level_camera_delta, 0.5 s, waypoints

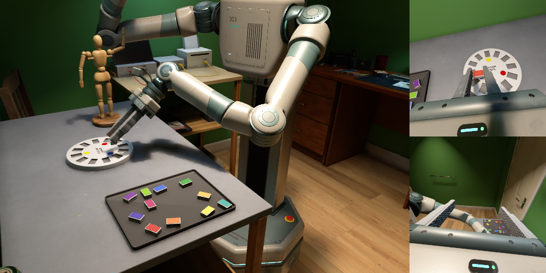R -114 -35 1096, 54 22 -81, -84 10 -53, 128. L -279 415 881, -67 65 -36, -47 0 88, 31. Base. Camera 495, 1 42 91, 100 -1 0

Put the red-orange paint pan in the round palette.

R500500500500500500500 L418518581501498499495 B500500500
